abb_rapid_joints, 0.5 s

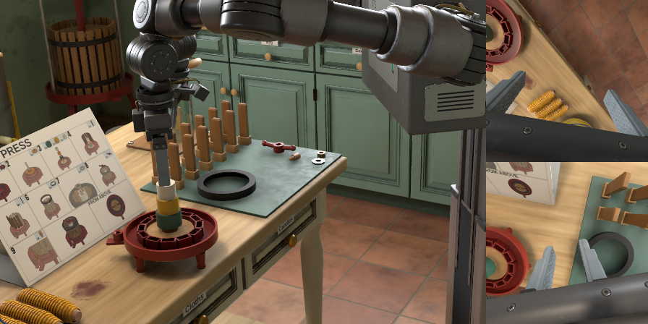R joints 96 45 -106 95 -73 -6 -25, 575 -362 225, 17 -5 -98, -26 -97 0, 34. L joints 110 14 -113 80 -75 23 155, 594 151 331, 0 0 -100, 0 100 0, 110. Torso joints 849. Base. Camera 573 1552 916, -8 -92 -39, -99 12 -6
T_ROB_R: MoveAbsJ [95.7,44.6,-106.0,94.7,-73.4,-6.3,-25.3], vmax, fine, tool0;
T_ROB_R: g_MoveTo 33.9;
T_ROB_L: MoveAbsJ [110.3,13.5,-113.5,79.7,-75.3,22.7,155.1], vmax, fine, tool0;
T_ROB_L: g_MoveTo 110.0;
Set_torso [849.2];
Set_base [0.0,0.0,0.0];

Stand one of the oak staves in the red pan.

T_ROB_R: MoveAbsJ [93.8,46.3,-112.0,77.3,-71.0,5.2,-23.9], vmax, fine, tool0;
T_ROB_L: MoveAbsJ [110.2,13.5,-113.5,79.6,-75.2,22.6,155.1], vmax, fine, tool0;
Set_torso [850.8];
